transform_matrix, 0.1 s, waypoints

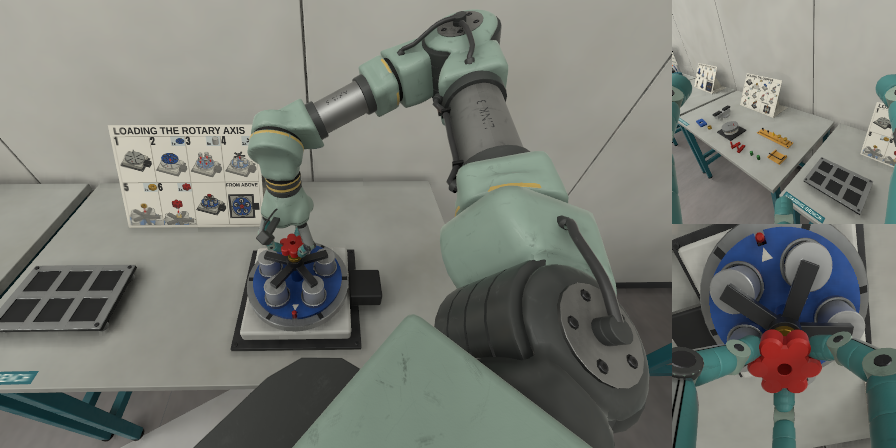R 421 -281 202, 0 1 -100, 100 -3 0, 38, tips 0 -26 146, 24 14 145, -23 14 146. L 441 369 634, 99 -10 -7, -6 -90 43, 142, tips 0 82 147, 71 -41 147, -71 -41 147. Base. Head -46 46. Camera 81 -57 674, 48 -50 -72, -72 -70 0
right matrix: 0.027 1.000 -0.001 0.421 1.000 -0.027 0.005 -0.281 0.005 -0.002 -1.000 0.202; gripper: 0.038; thumb: 0.000 -0.026 0.146; index: 0.024 0.014 0.145; middle: -0.023 0.014 0.146
left matrix: 0.107 -0.059 0.993 0.441 0.419 -0.903 -0.099 0.369 0.902 0.426 -0.072 0.634; gripper: 0.142; thumb: 0.000 0.082 0.147; index: 0.071 -0.041 0.147; middle: -0.071 -0.041 0.147
base: 0.000 0.000 0.000
head: -0.799 0.800

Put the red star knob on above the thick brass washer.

right matrix: 0.322 0.947 0.004 0.421 0.947 -0.322 -0.003 -0.282 -0.002 0.005 -1.000 0.200; gripper: 0.023; thumb: 0.000 0.000 0.132; index: -0.007 -0.004 0.126; middle: 0.007 -0.006 0.126
left matrix: 0.106 -0.059 0.993 0.441 0.418 -0.903 -0.099 0.369 0.902 0.425 -0.071 0.634
base: 0.000 0.000 -0.001
head: -0.797 0.800
